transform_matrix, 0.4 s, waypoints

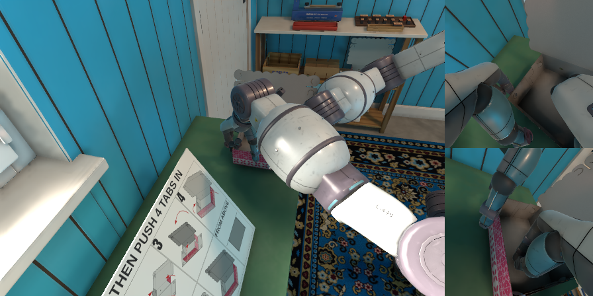R 721 28 760, 1 0 -100, 83 -56 1, 0, tips 17 51 152, 26 62 154, 9 56 78. L 816 83 805, -21 4 -98, -87 46 21, 50, tips 21 -12 154, 19 -110 154, 8 -54 93. Base. Camera 658 679 1391, 26 -69 -68, -95 -29 -8
right matrix: 0.558 0.830 0.013 0.721 0.830 -0.558 -0.004 0.028 0.004 0.013 -1.000 0.760; gripper: 0.000; thumb: 0.017 0.051 0.152; index: 0.026 0.062 0.154; middle: 0.009 0.056 0.078
left matrix: -0.455 -0.866 -0.210 0.816 -0.889 0.457 0.041 0.083 0.060 0.205 -0.977 0.805; gripper: 0.050; thumb: 0.021 -0.012 0.154; index: 0.019 -0.110 0.154; middle: 0.008 -0.054 0.093
base: 0.000 0.000 0.000

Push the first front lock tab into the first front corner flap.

right matrix: 0.560 0.829 0.008 0.722 0.829 -0.560 -0.015 0.025 -0.008 0.015 -1.000 0.740; thumb: 0.025 0.078 0.141; index: 0.030 0.038 0.143; middle: 0.009 0.055 0.079
left matrix: -0.477 -0.850 -0.223 0.815 -0.876 0.480 0.041 0.071 0.072 0.214 -0.974 0.801; gripper: 0.034; thumb: 0.022 -0.012 0.154; index: 0.026 -0.085 0.153; middle: 0.009 -0.054 0.092
